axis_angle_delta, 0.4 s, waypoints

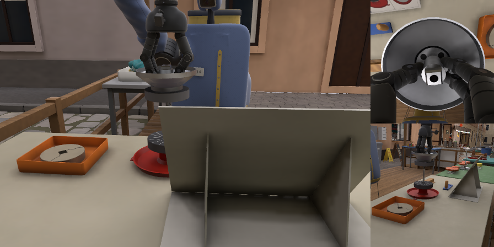R 750 -54 1067, 1 -1 -100, -5 -100 1, 28, tips 0 -26 176, 15 25 178, -15 24 178. Base. Camera 1488 136 1185, -93 -17 -32, -18 98 0

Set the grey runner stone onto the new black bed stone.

position: 0.1 0.1 -1.4; gripper: 1.3; thumb: 0.0 2.7 -1.2; index: 0.0 -2.3 -0.9; middle: 0.0 -2.1 -0.9
base: 0.0 0.0 0.0
